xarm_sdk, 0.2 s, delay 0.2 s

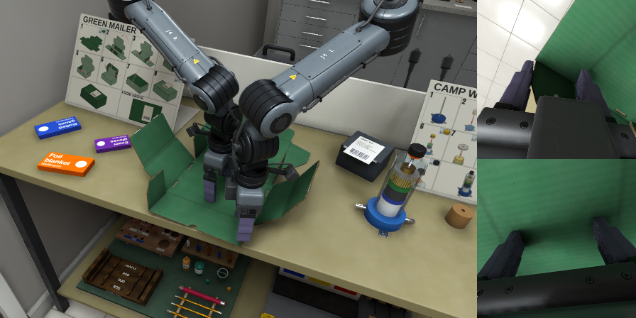R 408 -103 15, 0 0 -100, -99 16 0, 94. L 545 -12 45, 7 -1 -100, -96 -27 -7, 61. Base. Camera 1032 44 599, -78 -13 -61, -23 97 8
right.set_servo_cartesian([407.9, -102.6, 14.8, 180.0, -0.3, -99.3])
right.set_gripper_position(849)
left.set_servo_cartesian([544.8, -12.0, 44.7, -176.2, -1.6, -74.2])
left.set_gripper_position(550)
base.move(0.0, 0.0, 0.0)

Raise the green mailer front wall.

right.set_servo_cartesian([408.3, -101.4, 5.9, 180.0, -0.2, -99.4])
right.set_gripper_position(850)
left.set_servo_cartesian([512.2, -5.0, 79.1, -179.1, -0.4, -76.0])
left.set_gripper_position(542)
base.move(0.0, 0.1, 0.0)
